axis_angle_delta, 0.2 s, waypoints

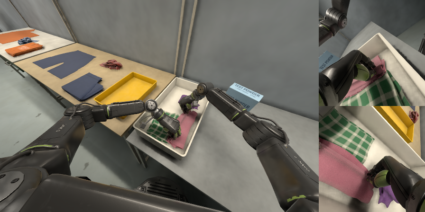R 569 -80 848, -8 -20 -98, 34 91 -22, 0, tips 16 36 124, 21 50 126, 3 48 125, -13 47 122, -28 49 109. L 373 -17 851, -9 -27 -96, 34 90 -29, 0, tips 14 -39 124, 21 -54 126, 3 -53 125, -13 -49 122, -28 -49 110. Base. Head 10 49. Camera 101 14 1414, 65 12 -75, 18 -98 0

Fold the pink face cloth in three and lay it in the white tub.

right position: 0.0 -0.1 -0.1; rotation: 0.89 -0.44 0.06 0.5; gripper: 8.6; thumb: -0.1 -4.6 -0.1; index: 0.0 4.9 -0.1; middle: 0.1 4.5 0.1; ring: 0.0 4.9 0.0; little: 0.0 4.7 -0.2
left position: -0.1 -0.1 -0.1; rotation: 1.00 0.08 0.02 0.5; gripper: 8.7; thumb: 0.1 5.0 -0.2; index: -0.1 -4.5 -0.1; middle: 0.1 -4.0 0.0; ring: -0.1 -4.2 0.1; little: -0.2 -4.4 -0.2
base: 0.0 0.0 0.0
head: -0.2 0.0
